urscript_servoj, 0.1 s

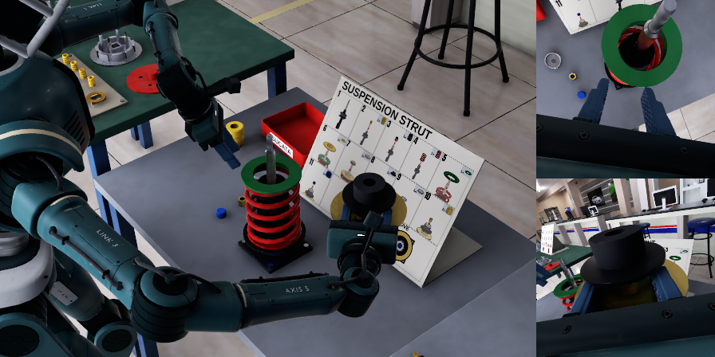R joints 71 62 -87 68 8 57 -110, 590 -300 1084, 47 88 0, 88 -47 0, 54. L joints 87 27 -95 120 57 -82 -98, 431 31 997, 45 -10 -89, -23 -97 -1, 43. Torso joints 448. Base. Camera 148 -1304 2022, 20 75 -63, 96 -29 -4
servoj([1.2325, 1.0837, -1.5171, 1.1863, 0.1381, 1.0035, -1.9194]) # right
rq_move(131) # right
servoj([1.5098, 0.4705, -1.6519, 2.0950, 0.9923, -1.4389, -1.7019]) # left
rq_move(155) # left
set_torso([0.448])
set_base([0.000, 0.000, 0.0000])

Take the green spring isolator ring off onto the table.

servoj([1.2323, 1.0867, -1.5146, 1.1925, 0.1416, 1.0020, -1.9210]) # right
rq_move(158) # right
servoj([1.4935, 0.4318, -1.6594, 1.9568, 0.9613, -1.3262, -1.8421]) # left
